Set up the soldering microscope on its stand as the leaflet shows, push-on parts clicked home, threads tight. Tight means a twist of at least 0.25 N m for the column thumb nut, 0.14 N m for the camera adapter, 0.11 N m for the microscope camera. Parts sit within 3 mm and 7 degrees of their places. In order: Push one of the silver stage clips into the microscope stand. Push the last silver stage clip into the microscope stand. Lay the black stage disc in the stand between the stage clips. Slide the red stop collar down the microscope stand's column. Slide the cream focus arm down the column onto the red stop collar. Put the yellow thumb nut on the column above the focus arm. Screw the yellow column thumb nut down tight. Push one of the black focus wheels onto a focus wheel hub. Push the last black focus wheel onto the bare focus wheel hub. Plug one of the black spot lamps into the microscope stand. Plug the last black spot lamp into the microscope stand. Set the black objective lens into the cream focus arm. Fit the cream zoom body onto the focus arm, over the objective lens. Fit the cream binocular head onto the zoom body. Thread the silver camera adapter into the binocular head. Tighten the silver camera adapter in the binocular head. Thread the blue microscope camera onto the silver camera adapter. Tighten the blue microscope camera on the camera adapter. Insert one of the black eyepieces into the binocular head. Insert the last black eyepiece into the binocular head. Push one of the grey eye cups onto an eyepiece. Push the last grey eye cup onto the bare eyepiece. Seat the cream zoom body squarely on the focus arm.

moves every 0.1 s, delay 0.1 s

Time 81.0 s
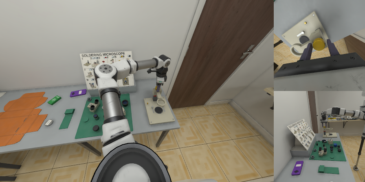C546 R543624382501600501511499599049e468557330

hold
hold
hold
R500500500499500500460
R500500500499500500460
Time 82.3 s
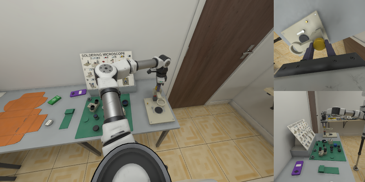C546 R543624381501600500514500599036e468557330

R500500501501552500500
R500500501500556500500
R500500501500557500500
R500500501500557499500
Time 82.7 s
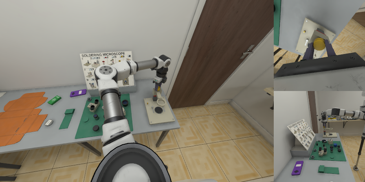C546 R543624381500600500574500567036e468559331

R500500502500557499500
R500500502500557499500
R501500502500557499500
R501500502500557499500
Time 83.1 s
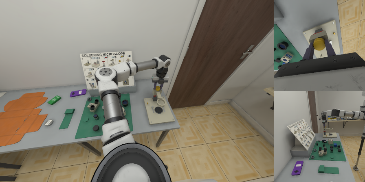C546 R542624381500600500600500491036e467562331

R501500502500557499500
R501500502500557499500
R501500501499557499500
R501500501499557499500
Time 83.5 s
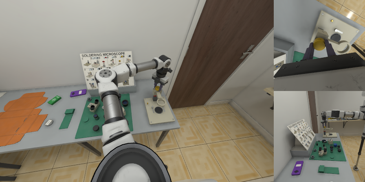C546 R542624381500600501561501421036e467564331

R501500501499557499500
R501500501499557500500
R501500501499557500500
R501500501499557500500
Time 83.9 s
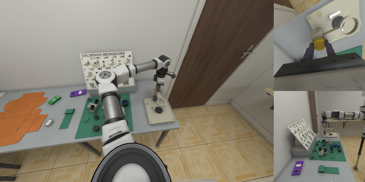C546 R542624381500600501483501402036e466565331

R501500501499557500500e501508501
R501500501499557500500
R501500501499557501500
R501500501499557501500
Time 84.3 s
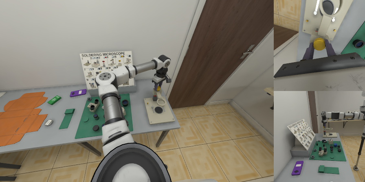C546 R542624381501600501416501446036e466568331

R501500501500557501500
R501500501500557501500
R501500501500555501500
R501500501500546501500
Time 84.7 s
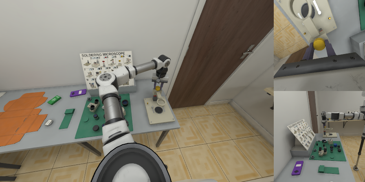C546 R543624381501600500403501525036e466569331

R501499501500534500513
R500499501500518500500
hold
R501499501501501500500
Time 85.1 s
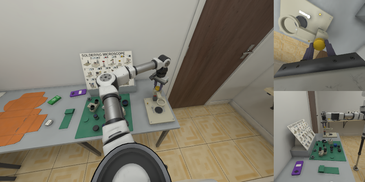C546 R543624381501600500428501569036e466569331

R501500500
hold
R499500500500498501500
R500500500499486500500
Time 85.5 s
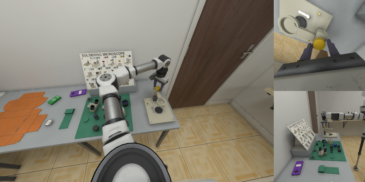C546 R543624381501600501428500570049e466569331

R500500500500472500500
R500500500500458500500
R500500500500449500500
R500500500500444500500
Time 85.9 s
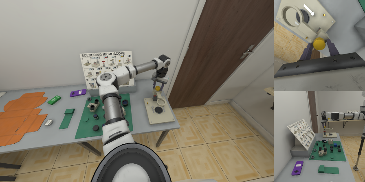C546 R543624381500600500408500539049e466568331

R500500500500443500500e500499500
R500500500500443500500
R500500500500443500500
R500500500500443500500
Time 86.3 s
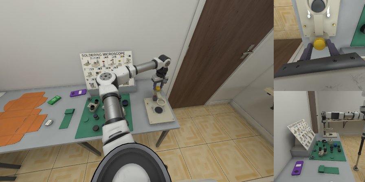C546 R543624381500600500409500459049e467568331

R500500500500444500500
R500500500500444500500
R500500500500443500500e500499500
R500500500500443500500
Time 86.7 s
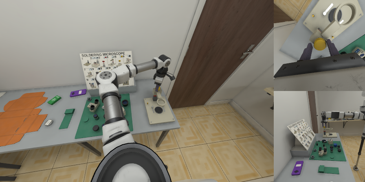C546 R543624382500600500468500405049e467566331

R500500500500443500500
R500500500500443500500
R500500500500443500500
R500500500500443500500
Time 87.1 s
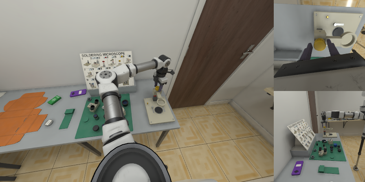C546 R543624381500600500548500412049e467565331

R500500500500443500500
R500500499500444501500
R500500500500444501500e501498500
R500500500501443500500
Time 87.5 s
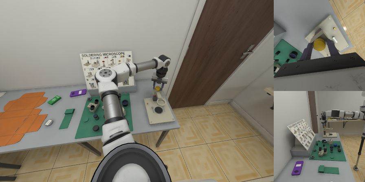C546 R543624381500600500597500476049e467562331

R500500500500443500500
R500500500500443500500
R500500500500443500500
R500500500500443500500
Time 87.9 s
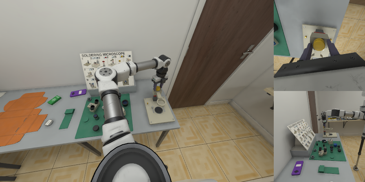C546 R543624381501600500583500556049e467561331

R500500500500445500500
R500500500500455501500
R500500500500467501500
R500500500500482500500
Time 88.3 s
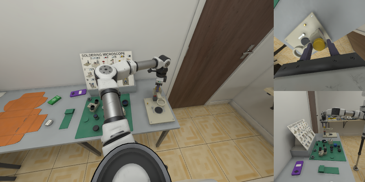C546 R543625381500600500522500598049e468558330

hold
hold
hold
hold
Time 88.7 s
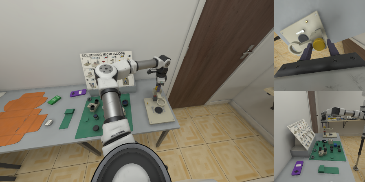C546 R543625381500600500506500600049e468557330

R500499500500500500460
R500499500500500500460
R500500500500500500460
R500500500500500500460
R500500501500500500490
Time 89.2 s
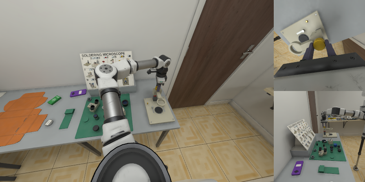C546 R543624381500600500506500600037e468557330

R500500501500500500490
R500500501500502500490
R500500501500514500500
R500500501500528500500
R500500501500542500500
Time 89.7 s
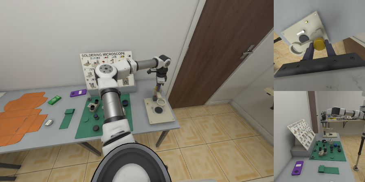C546 R543624381500600500513500599037e468557330

R500500501500552499500
R500500501500557499500
R500500501500557500500
R500500501500557500500
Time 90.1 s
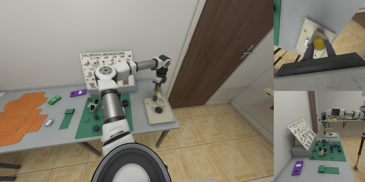C546 R543624381500600500574500568037e467560331

R501500501500558499500
R501500501500558499500
R501500501500558499500
R501500501500558499500
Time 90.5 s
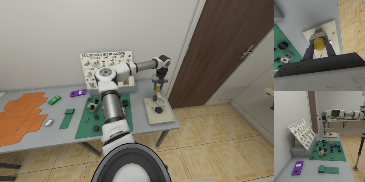C546 R543624381500600500600500492036e467562331

R501500501500557499500
R501500501500557499500
R501500501499558500500
R501500501499558500500
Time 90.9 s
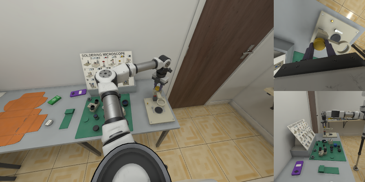C546 R543625381500600501561501421036e467564331

R501500501499558499500
R501500501499557499500
R501500501499557499500
R501500501499558500500
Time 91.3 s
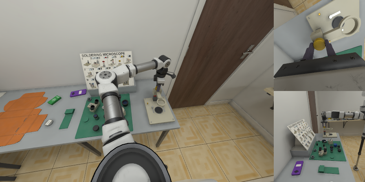C546 R542625381500600501483501401036e466566331

R501500501499558500500
R501500501499558500500
R501500501499557500500
R501500501500557500500
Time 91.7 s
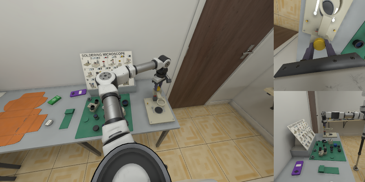C546 R543625381501600501416501446036e466567331

R501500501500558500500
R501500501500558500500
R501500501500556500500
R501500501500546500500e500505500
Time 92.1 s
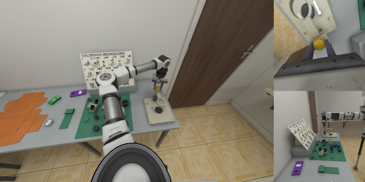C546 R542625381501600500403501525036e466569331

R501500501500534500512
R501500501500519500500
hold
hold
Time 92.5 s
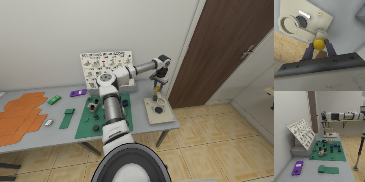C546 R543624381500600500428500569046e467570332

R500500500500498500500
R500500500500486500500
R500500500500472500500
R500500500500458500500
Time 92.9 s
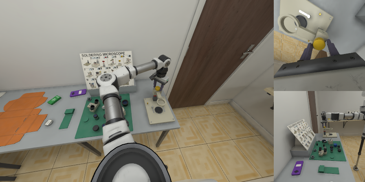C546 R543625381501600500423501564048e467569332

R500500499500449500500
R499500499500444501500
R499500500500443501500
R500499500500443500500e500499500
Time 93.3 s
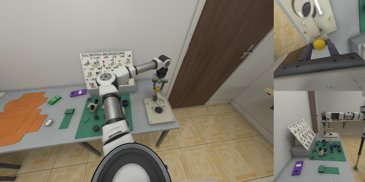C546 R543625381500600500400500500048e466568331

R501499500500443500500
R500500500500444500500
R500500500501444500500
R500500500501443500500
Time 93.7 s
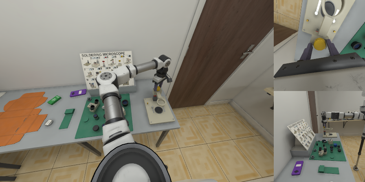C546 R543624381500600500433500426048e467567331

R500500500500443500500
R500500500500443500500
R500500500500443500500e500499500
R500500500500443500500
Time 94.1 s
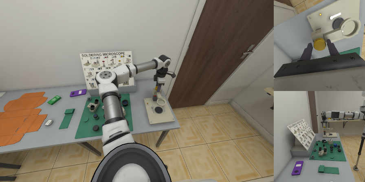C546 R543624381500600500509500400048e467565331

R500500500500443500500
R500500500500443500500
R500500500500444500500
R500501500500444500500
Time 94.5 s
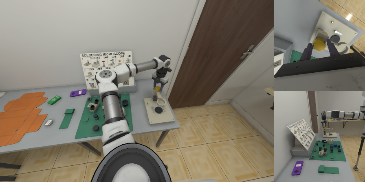C546 R543624381500600500580500439048e467564331

R500500500500443500500
R500500500500443500500
R500500500500443501500e501498500
R500500500500443501500
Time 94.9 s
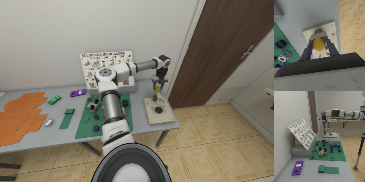C546 R543625381501600500598499517048e467562331

R500500500500443500500
R500500500500443500500
R500500500500445500500
R500500500500455500500
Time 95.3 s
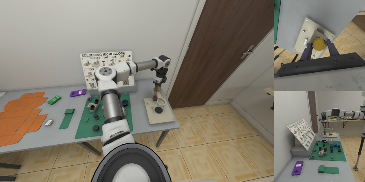C546 R543625381501600500553500585048e467560331

R499500500500467501500
R500500500500482501500
hold
R500500500
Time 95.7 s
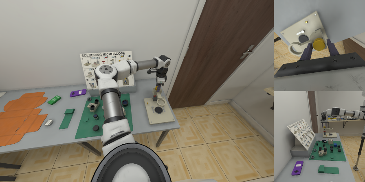C546 R543625381500600500506500600048e468558330

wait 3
R500500500500500500460
R500500500500500500460
R500500500500500500460
hold
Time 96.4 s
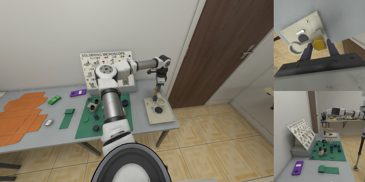C546 R543625381500600500506500600048e468558330

hold
R500500500500500499462
R500500501500502499500
R500500501500514500500
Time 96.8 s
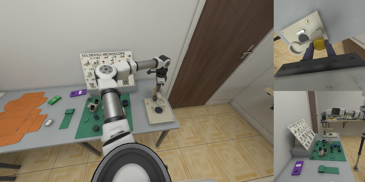C546 R543625381501600500506500600037e468558330

R500500501501528500500
R500500501500542500500
R500500501500552500500
R500500501500556500500
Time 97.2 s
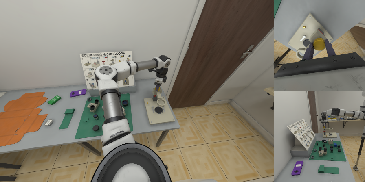C546 R543625381500600500550500587037e467559331

R500500501500557499500
R500500501500557499500
R500500501500558499500
R500500501500558499500
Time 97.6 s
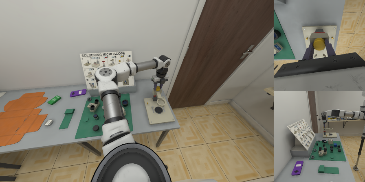C546 R543625381500600500597500523037e467562331

R500500501500557499500
R500500501500557499500
R501500501500557499500
R501500501499558499500
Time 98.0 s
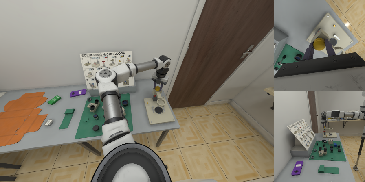C546 R542625381500600501582500443037e467564331

R501500501499558499500
R501500501499557499500
R501500501499557499500
R501500501499557499500
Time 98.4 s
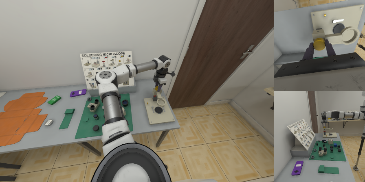C546 R542625381500600501514501401037e466565331

R501500501499558500500
R501500501499558500500
R501500501499557500500
R501500500499557500500
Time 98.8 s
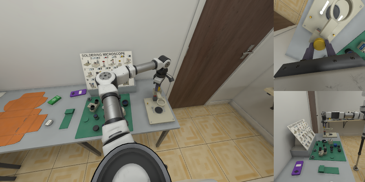C546 R543625381501600501436501423037e466567331

R501500500499557500500
R501500500499558501500
R500500500499558501500
R500500500500557501500
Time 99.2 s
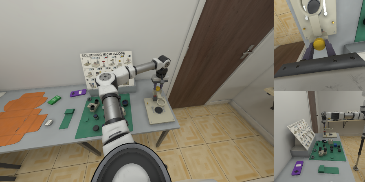C546 R543625381501600501400501495037e466568331

R500500500500555501500
R500500500500546501500
R500500501500533501512
R500500501500518501500
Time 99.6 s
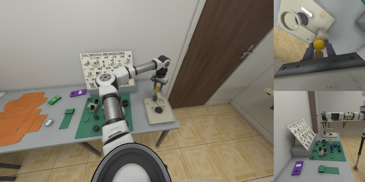C546 R543625381501600500422501562037e466569331

hold
R500500500
R500500499500498500500e501504501
R500500499500486500500
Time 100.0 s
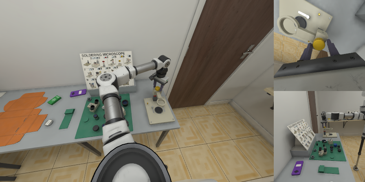C546 R542625381500600500428500570049e466569331

R500500500500472500500
R500500500500458500500
R500500500500448500500
R500500500500444500500
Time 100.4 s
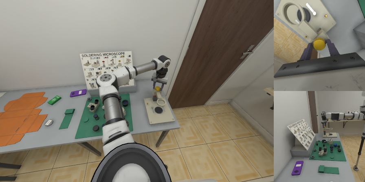C546 R543625381501600500405501530049e466570331

R500500500500443500500
R500500500500443500500
R500500500500443500500
R500500500500444500500
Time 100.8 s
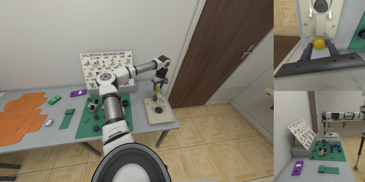C546 R542625381500600500413500450049e466568331

R500500500500444500500
R500500500500443500500e500500500
R500500500500443500500
R500500500500443500500
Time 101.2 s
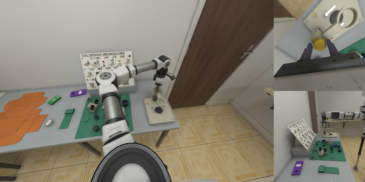C546 R543625381500600500478500402049e466567331

R500500500500443500500
R500500500500443500500
R500500500500443500500
R500500500500444500500
